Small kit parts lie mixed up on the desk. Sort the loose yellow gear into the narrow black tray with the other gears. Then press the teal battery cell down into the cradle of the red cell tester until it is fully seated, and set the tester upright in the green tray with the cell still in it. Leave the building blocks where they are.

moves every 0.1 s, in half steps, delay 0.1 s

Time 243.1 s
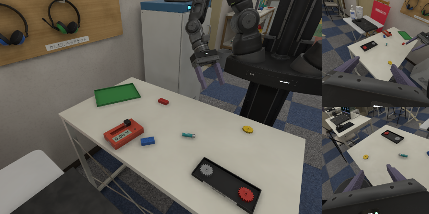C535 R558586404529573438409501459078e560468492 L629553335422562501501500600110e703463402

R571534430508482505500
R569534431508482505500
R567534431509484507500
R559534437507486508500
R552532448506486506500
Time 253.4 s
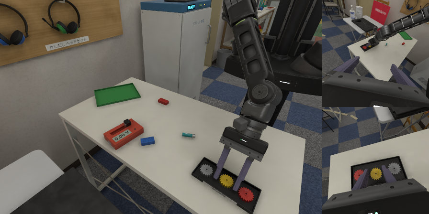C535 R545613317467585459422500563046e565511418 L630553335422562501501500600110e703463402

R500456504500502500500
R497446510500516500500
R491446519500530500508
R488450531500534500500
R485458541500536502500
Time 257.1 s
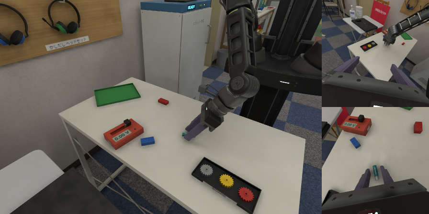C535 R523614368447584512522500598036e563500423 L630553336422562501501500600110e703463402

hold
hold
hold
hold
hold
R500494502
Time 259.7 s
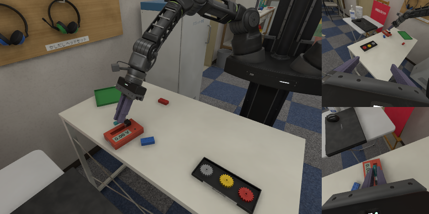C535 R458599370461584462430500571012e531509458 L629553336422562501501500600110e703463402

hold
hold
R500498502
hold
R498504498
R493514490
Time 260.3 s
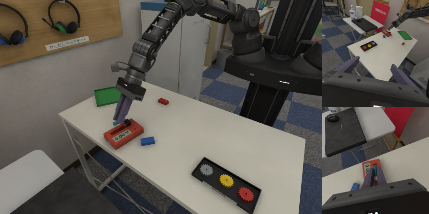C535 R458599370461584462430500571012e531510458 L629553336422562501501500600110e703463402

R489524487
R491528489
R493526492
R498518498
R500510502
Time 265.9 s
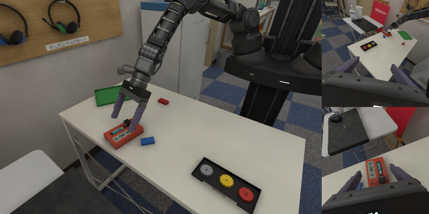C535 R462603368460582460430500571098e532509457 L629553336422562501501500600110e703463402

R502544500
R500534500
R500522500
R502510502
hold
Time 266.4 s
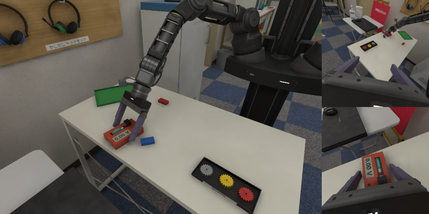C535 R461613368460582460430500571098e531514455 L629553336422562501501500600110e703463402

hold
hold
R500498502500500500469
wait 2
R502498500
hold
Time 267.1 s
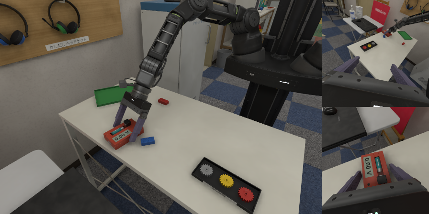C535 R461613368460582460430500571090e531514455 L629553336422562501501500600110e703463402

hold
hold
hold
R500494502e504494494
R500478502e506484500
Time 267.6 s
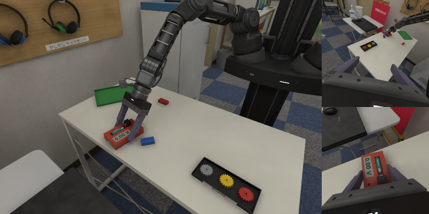C535 R461613368460582460430500571080e531513454 L629553336422562501501500600110e703462402

R500456506e505474510
R496440524500504500500e504462524
R487436545500510500500
R479454570500512500500
R475476588500512500500
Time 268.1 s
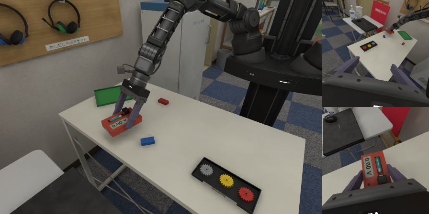C535 R459600377457582463434500575080e533503461 L629553336422562501501500600110e703463402

R471490598500514500500
R471496598500514500500
R471498596500512500500
R471496598500512500500
R471494598500514502500
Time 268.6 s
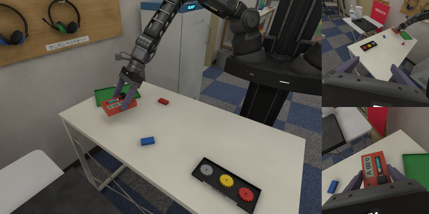C535 R450599404453582468444500583080e533496474 L629553336422562501501500600110e703463402

R471496598500514500500
R473498596500514500500
R471498598500512500500
R473500594500512500500
R475502590500512502500
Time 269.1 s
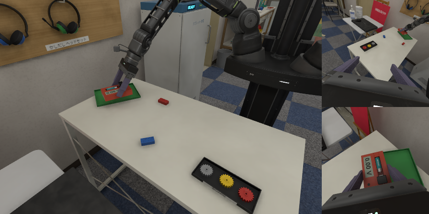C535 R442600430450582474455500589080e534495486 L629553336422562501501500600110e703463402

R480508576500512502500
R483512563500510500500
R487512545
R492510531
R497504516500502502500
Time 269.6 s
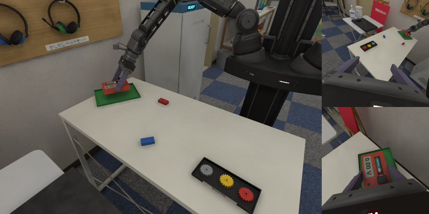C535 R437604446448582478461500592080e533497492 L629553336422562501501500600110e703463402

hold
hold
hold
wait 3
R504494498
hold
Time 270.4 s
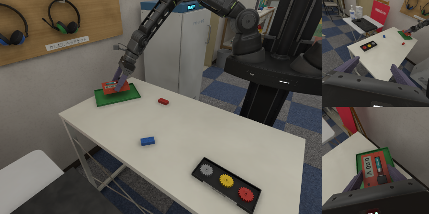C535 R437604446447582478462500592080e533497492 L629553336422562501501500600110e703463402

hold
hold
R502508500
R502520500
R500526500
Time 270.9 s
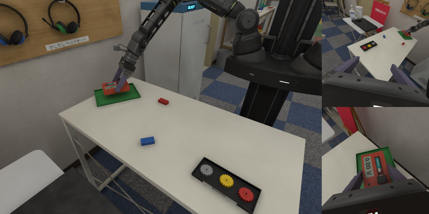C535 R437607446447582478462500592080e532498491 L629553336422562501501500600110e703463402

R500526500
R502520500
R504512500500498500500
R502502500
hold
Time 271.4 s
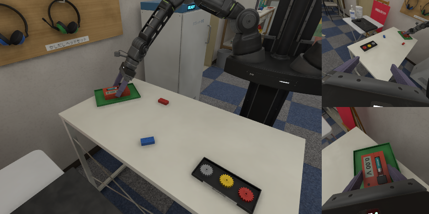C535 R437612445448582478461500592080e531501490 L629553336422562501501500600110e703463402

hold
R502498500500500500514
hold
hold
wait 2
R502498502
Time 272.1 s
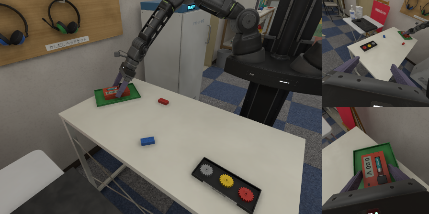C535 R437612445448582478461500592094e531501490 L629553336422562501501500600110e703463402

R502494502
R502476502
R504456502
R512436503
R522424504
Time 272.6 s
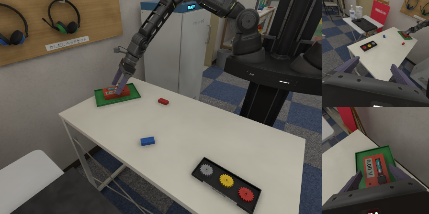C535 R438604446448582478461500592094e534496492 L629553336422562501501500600110e703463402

R539420507
R555426512
R557440512
R553456512
R541470509
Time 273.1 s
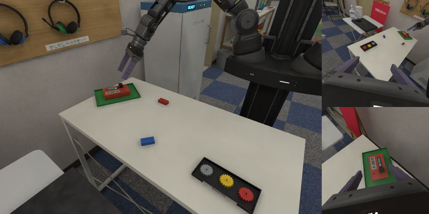C535 R451586449447582478461500592094e547480496 L629553336422562501501500600110e703463402

R527478506
R514490503
hold
hold
hold
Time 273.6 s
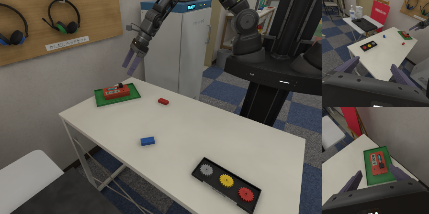C535 R454583449448582478461500592094e550477497 L629553336422562501501500600110e703463402

hold
hold
hold
hold
hold
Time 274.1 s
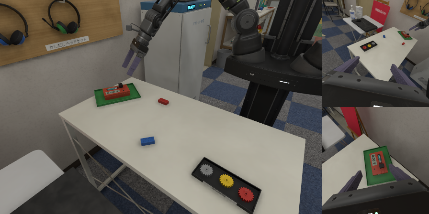C535 R454584449448582478461500592094e550477497 L629553336422562501501500600110e703463402

hold
hold
hold
hold
hold
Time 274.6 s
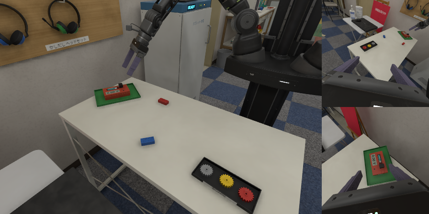C535 R454584449448582478461500592094e550477497 L629553336422562501501500600110e703463402

done
